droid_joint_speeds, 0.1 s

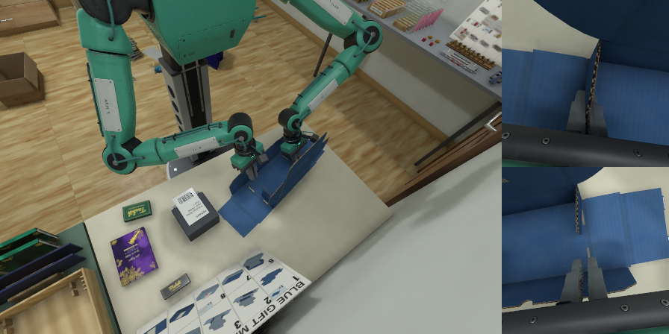R joints 24 23 -52 116 20 -96 47, 484 -73 910, 34 7 -94, 18 -98 -1, 7. L joints 68 34 -117 108 27 -67 109, 508 156 819, 44 7 -89, 15 -99 0, 2. Torso joints 774. Base. Camera 749 -364 1613, -36 37 -86, 61 79 9

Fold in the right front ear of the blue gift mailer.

[-0.28, 0.37, 0.17, 0.35, 0.33, -0.17, -0.01, 0.92, 0.00, 0.00, 0.00, 0.00, 0.00, 0.00, 0.00, 1.00, 0.000, 0.000, 0.000, 0.00]
